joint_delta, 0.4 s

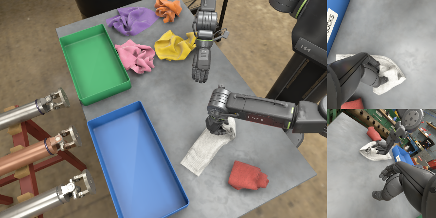R joints 106 102 -119 136 79 -46 -2, 358 -300 922, 0 0 -100, 79 62 0, 40, tips 13 13 104, 17 66 105, 4 66 106, -10 66 102, -23 68 92. L joints 85 -13 -106 56 97 -80 28, 447 -119 865, -52 44 -73, -56 47 68, 5, tips 13 -27 104, 18 -45 106, 3 -44 106, -11 -38 102, -23 -40 92. Torso joints 708. Base. Camera 853 2 1679, -32 -36 -88, -70 71 -3

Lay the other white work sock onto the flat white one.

R500499500501499500502500 L514401366325664502402495t501486495i500507497m501504498r500501500l500500500 B500500500
